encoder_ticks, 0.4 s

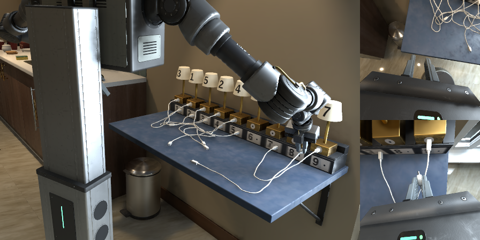R joints 0 53 0 82 -53 -30 70, 468 -592 108, 45 -5 -89, -12 -99 -1, 12. L joints 30 73 -66 130 -29 -41 88, 410 332 199, 53 -22 -82, -39 -92 0, 25. Torso joints 924. Base. Camera -753 -725 604, 83 45 -33, 49 -87 3
2050,2655,2049,2984,1445,1702,2841,12,2394,2874,1293,3527,1719,1581,3054,25,924,0,0,2048

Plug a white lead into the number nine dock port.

2196,2620,2000,2745,1512,1689,2787,0,2395,2874,1294,3526,1718,1581,3055,25,923,0,0,2048
